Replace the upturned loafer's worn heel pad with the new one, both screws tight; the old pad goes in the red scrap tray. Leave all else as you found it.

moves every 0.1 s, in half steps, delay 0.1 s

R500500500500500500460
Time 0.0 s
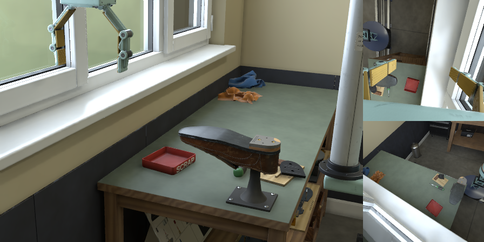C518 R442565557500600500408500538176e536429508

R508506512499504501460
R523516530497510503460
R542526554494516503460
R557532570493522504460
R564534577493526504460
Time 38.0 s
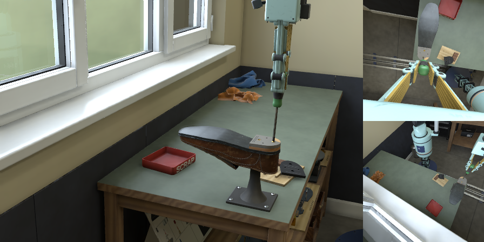C518 R567572562501600500529500596030e643424626

R499504501500418500500
R499504501500418500500
R500504500500422500500
R500496500500450500500
R500490500500486500500
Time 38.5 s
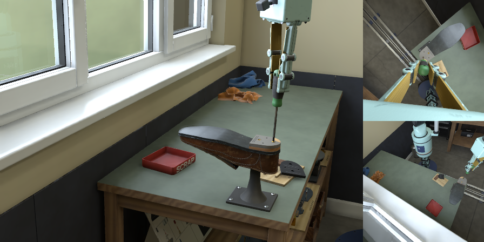C518 R567572563501600501459500591030e643424626

R500490500500530500500
R501496499500564500500
R500500497500580500500
R501500499500580500500
R501498499500580500500
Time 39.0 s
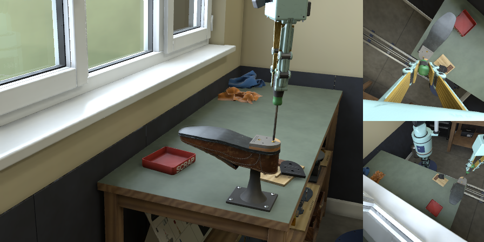C518 R567571562501600500502500600030e643424626

R500500497500580500500
R500498497500582500500
R499500499500582500500
R499500499500580500500
R499500499500580500500
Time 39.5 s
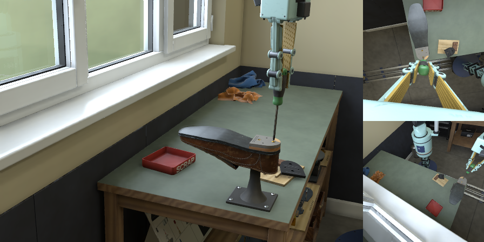C518 R567571562501600500570500572030e643424626

R499500499500582500500
R499498499500580500500
R499500499500580500500
R499500499500580500500
R499500499500582500500
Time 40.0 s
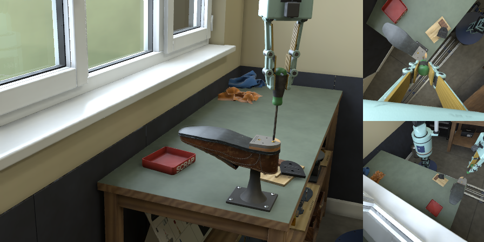C518 R567571562501600499600500505030e643424626

R500498500500582500500
R499500501500582500500
R499500501500580500500
R497500500500580500500
R499498501500582500500
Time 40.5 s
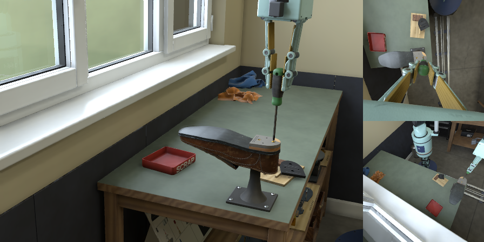C518 R566571562500600499576500435030e643423626

R499498501500582500500
R499500501500582500500
R499500501500582500500
R499500501501580499500
R500498500500580500500
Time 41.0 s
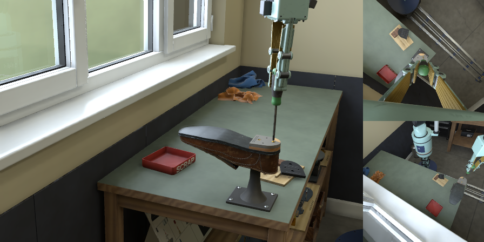C518 R566571562499600500510500400030e643423626

R500500500500580500500
R500500503500582500500
R500500503500582500500
R500500503500582500500
R501500501500582500500
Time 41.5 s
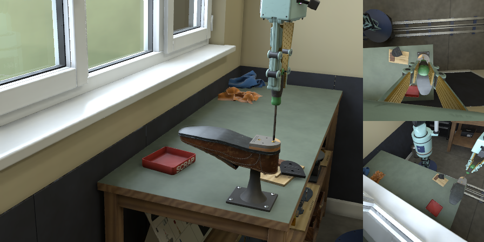C518 R566571562499600500439500421030e643424626

R501500501500582500500
R501500501500574500500
R501498501500546500500
R500498500500518500500
hold
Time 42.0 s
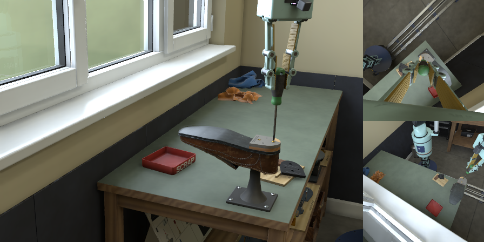C518 R566571563500600501405500468030e643424626

hold
R500502500
R499504501
R499508501
R500512500500502500500
hold
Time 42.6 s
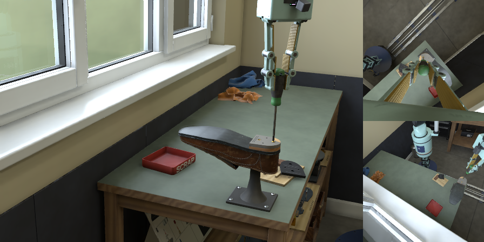C518 R566572563500600501405500469030e643424626

R500506500
hold
hold
R500506500500466500500
R500506500500432500500
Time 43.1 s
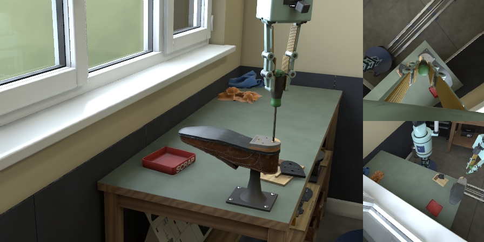C518 R566572563500600500405500469030e642424626

R500506500500418500500
R500506500500418500500
R500506497501418501500
R500506497501416501500
R500506497503418500500
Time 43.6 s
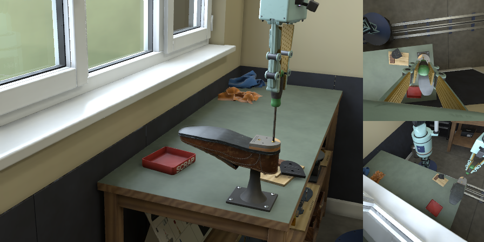C518 R566572563499600500446499416030e643424626

R500506500500418500500
R501506499500418500500
R503506500501416501500
R501506499503416500500
R501506499503418500500
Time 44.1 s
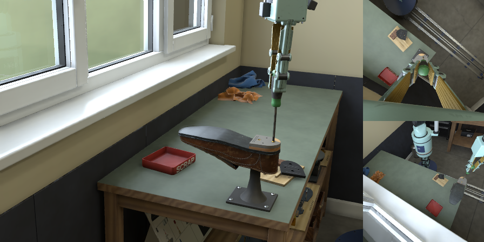C518 R566572562499600499519499402030e643424626

R500506500500418500500
R503506500500418500500
R501506501501418501500
R503506500501418501500
R503506500501416501500
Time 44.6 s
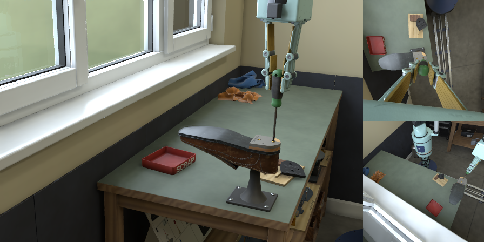C518 R566572562500600499581499441030e643424626

R501506501503416500500
R501506501503416500500
R501506501501418501500
R501506501500418500500
R501506501500416500500
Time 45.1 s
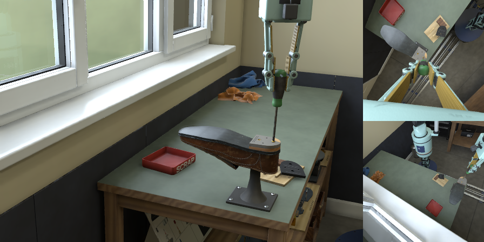C518 R567572562500600499599500513030e643424626

R500506503501416501500
R501506501501418501500
R501506501501418501500
R499506501500418500500
R500506503500418500500
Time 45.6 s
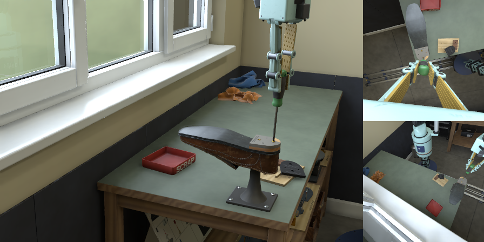C518 R567572562501600500563500578030e643424626

R500506503500418500500
R501506501501416501500
R500506503501416501500
R499506501501418501500
R499504501500424500500
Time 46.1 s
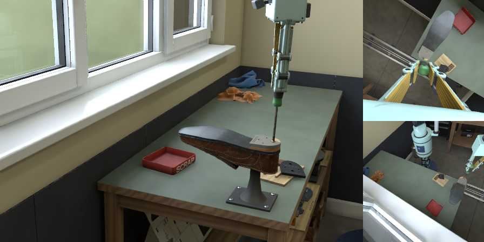C518 R567572563501600500492500600030e643424626

R499498501500450500500
R500492500501486501500
R500490500501530501500
R501494499501564501500
R501500499500580500500
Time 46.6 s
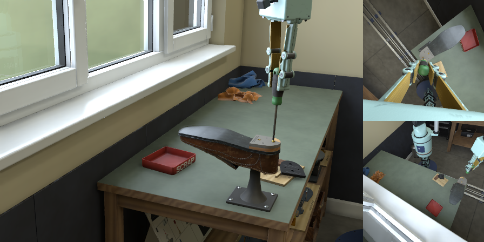C518 R567571563500600501465500594030e643423627

R500500497500580500500
R499498499500580500500
R500498497500582500500
R501500499500580500500
R501500499500580500500
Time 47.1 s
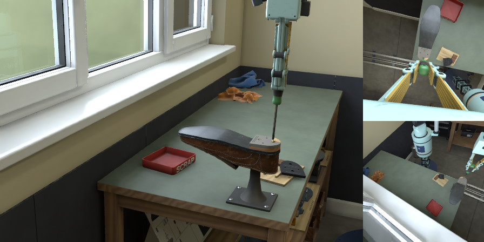C518 R567571562501600500538499592030e643423626

R499500499500582500500
R499500499500582500500
R499500499500580500500
R499500499500580500500
R497500500500580500500
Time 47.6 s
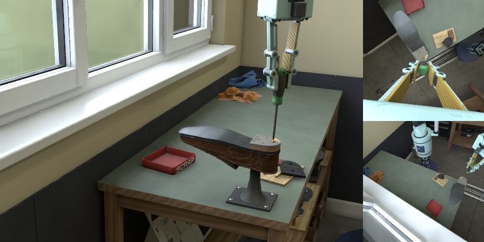C518 R567571562501600500591499541030e643424626

R497500500500582500500
R500500500499582501500
R500500500499582501500
R500498500500582500500
R497498500500580500500
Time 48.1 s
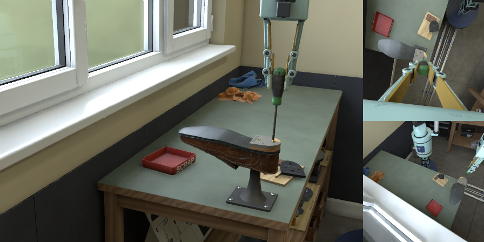C518 R566571562500600499594500467030e643423627

R497500500501580499500
R499500501500580500500
R499500501500582500500
R500498503500582500500
R499500501500582500500
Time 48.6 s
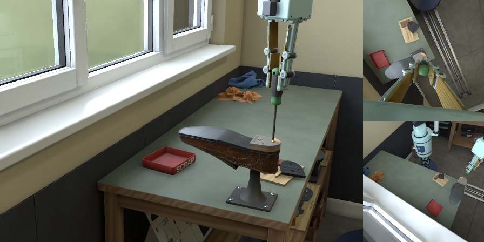C518 R566571562500600500539500408030e643423627

R500500500500582500500
R500500500500580500500
R500498503500580500500
R500500503500582500500
R501500501500582500500
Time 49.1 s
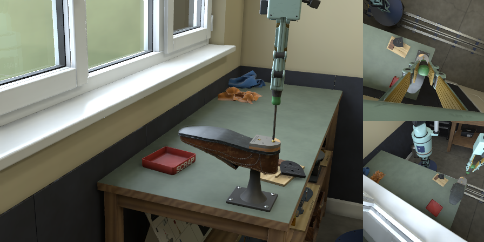C518 R566571563499600500473500404030e643423627

R500500500500580500500
R501498501500580500500
R501498501500582500500
R501500501500576500500
R500500500500546500500
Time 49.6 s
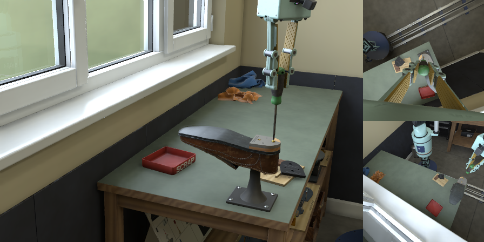C518 R566571563500600500414500449030e643423627

R500500500500516500500
hold
R500500500500502500500
hold
hold
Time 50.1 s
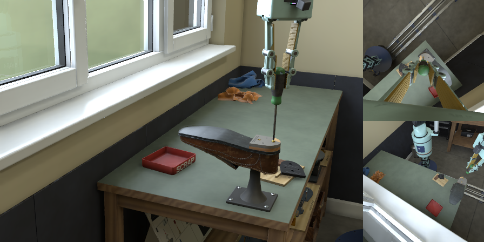C518 R566571563500600501405500469030e643423627

hold
R499500499
R499506499
R500512500
R500510500
hold
R500504500
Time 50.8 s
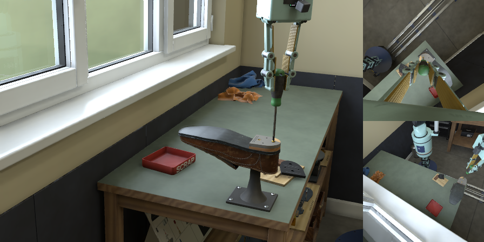C518 R566572563500600500405500469031e643424626

hold
R500504500500494500500
R500504500500466500500
R500504500500436500500
R500504500501422501500
R499504499501418501500
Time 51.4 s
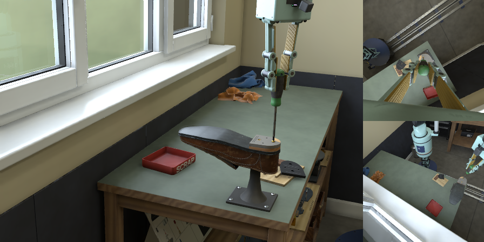C518 R566572563500600500415500447030e643424626

R499504499500418500500
R499504499500418500500
R501504499501418501500
R501504499501418501500
R501504499501416501500
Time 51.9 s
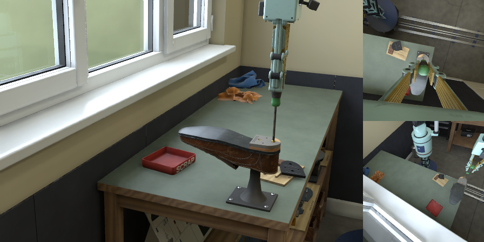C518 R565572562500600500474500404030e643424626

R500504500500416500500
R501504499500418500500
R501504499501418501500
R501504499501418501500
R500504500501418501500
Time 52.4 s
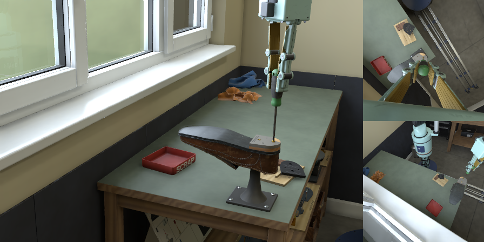C518 R566572562500600499547499412030e643424626

R500504500500416500500
R501504501500416500500
R501504501501418501500
R503504500501418501500
R501504501501416501500
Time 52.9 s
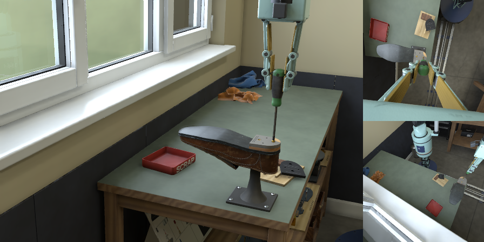C518 R566572562500600499597499476030e643424626

R501504501501416501500
R501504501501418501500
R500504500501418501500
R500504503501418501500
R500504503501418501500
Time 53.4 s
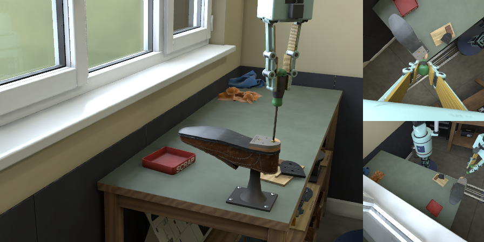C518 R567572562501600500590499543030e643424626

R500504503501418501500
R500504503501416501500
R500504503500416500500
R500504503500418500500
R499504501501418501500
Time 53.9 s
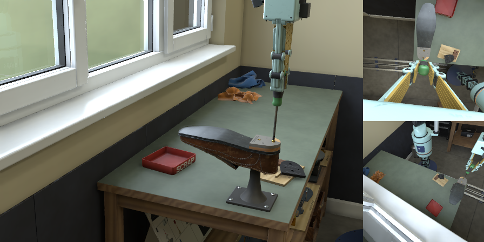C518 R567572562501600500536500593030e643424626

R500504500501418501500
R499504501501418501500
R499504501500422500500
R499498501500450500500
R500492500501488501500
